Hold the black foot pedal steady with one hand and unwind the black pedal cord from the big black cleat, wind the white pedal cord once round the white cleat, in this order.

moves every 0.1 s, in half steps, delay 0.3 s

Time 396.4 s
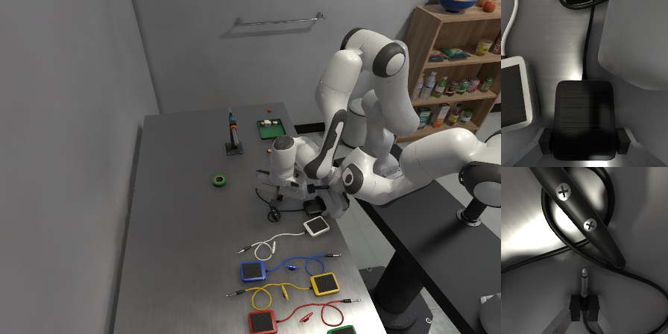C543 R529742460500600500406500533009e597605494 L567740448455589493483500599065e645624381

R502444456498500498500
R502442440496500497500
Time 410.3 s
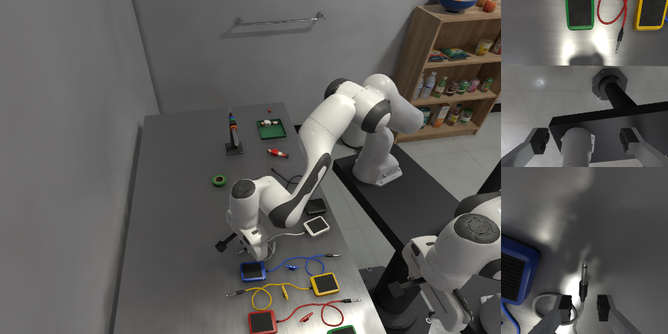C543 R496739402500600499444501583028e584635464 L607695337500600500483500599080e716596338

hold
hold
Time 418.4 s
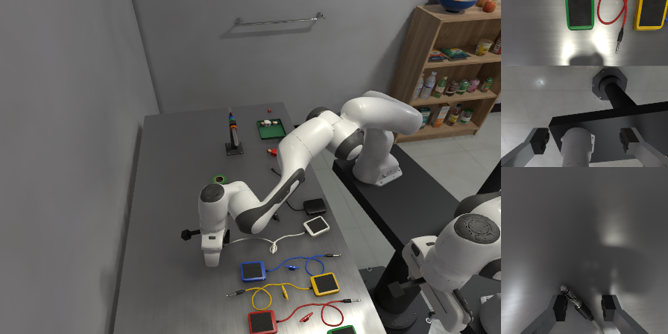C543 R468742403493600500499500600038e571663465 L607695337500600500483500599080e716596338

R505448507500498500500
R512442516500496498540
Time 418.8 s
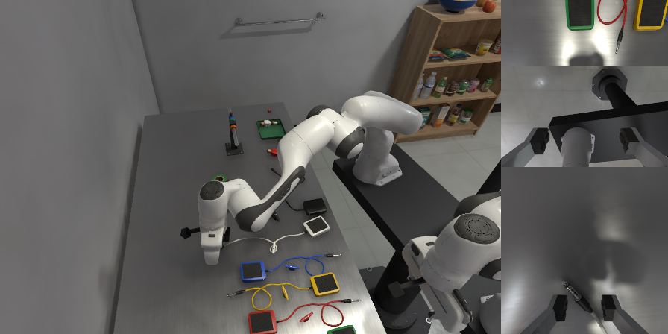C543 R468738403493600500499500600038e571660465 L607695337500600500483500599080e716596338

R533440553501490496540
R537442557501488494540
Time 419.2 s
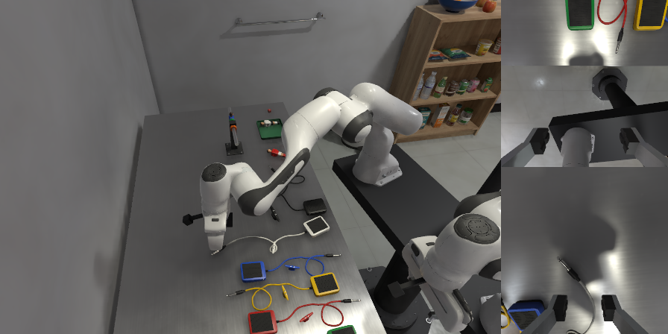C543 R472724409495600500494500600038e575643468 L607695337500600500483500599080e716596338

R530458546501490494500
R521468537501494494500
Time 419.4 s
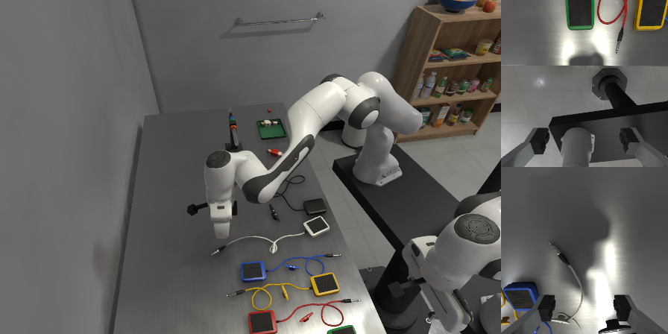C543 R476718415496600499489500599077e579633471 L607695337500600500483500599080e716596338

R513484520
hold
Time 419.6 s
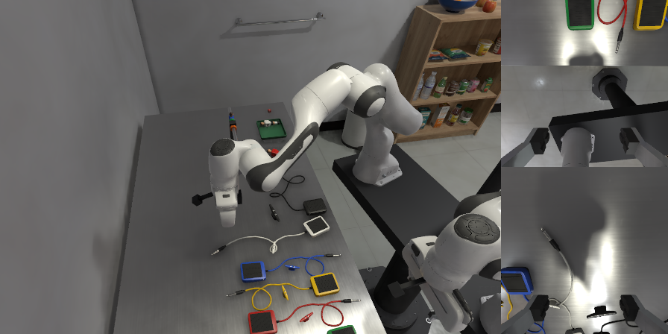C543 R480712421498600500485500599080e583625475 L607695337500600500483500599080e716596338

hold
hold
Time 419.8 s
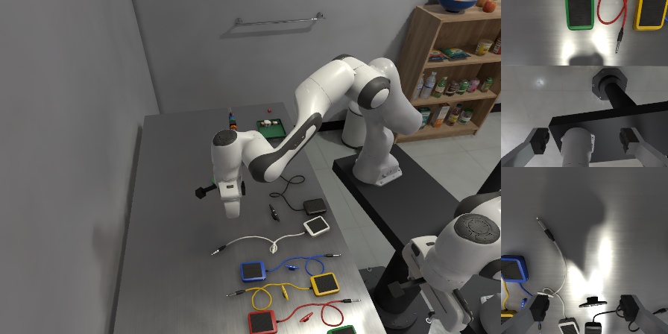C543 R483708426500600500482500598080e585621478 L607695337500600500483500599080e716596338

hold
hold
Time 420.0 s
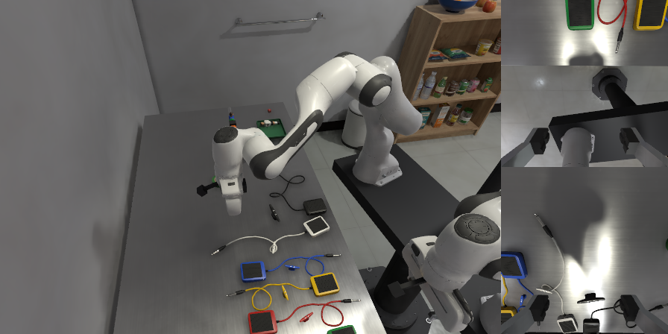C543 R483708426500600500482500598080e586620478 L607695337500600500483500599080e716596338

hold
hold
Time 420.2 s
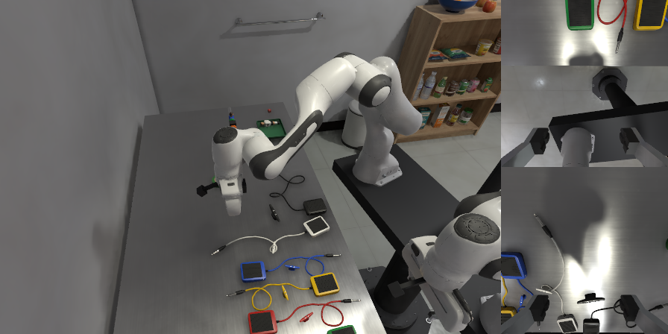C543 R483708426500600500482500598080e585620478 L607695337500600500483500599080e716596338

hold
hold
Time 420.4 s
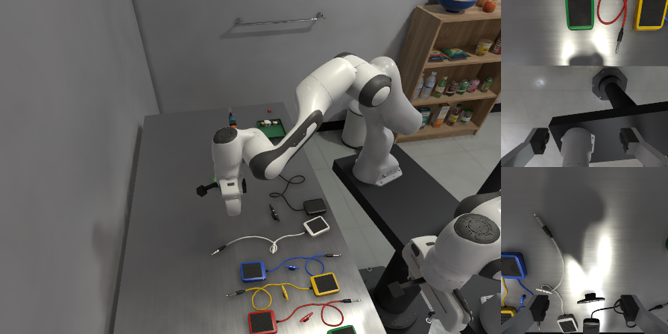C543 R483708426500600500483500598080e585620478 L607695337500600500483500599080e716596338

hold
hold
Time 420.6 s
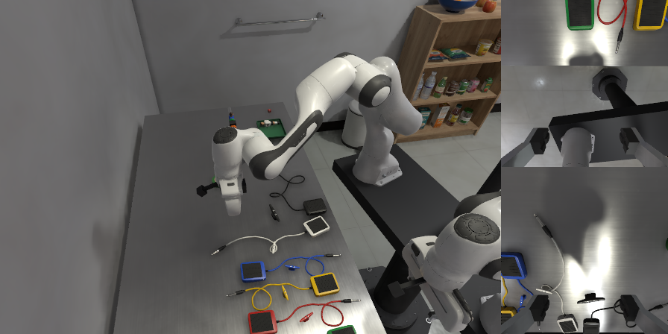C543 R483708426500600500483500598080e585620478 L607695337500600500483500599080e716596338

hold
hold
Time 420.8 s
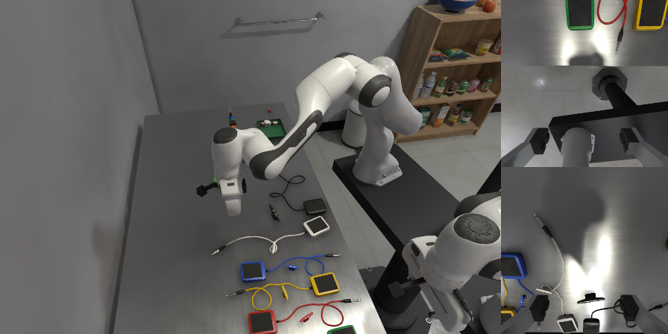C543 R483708426500600500483500598080e585620478 L607695337500600500483500599080e716596338

done
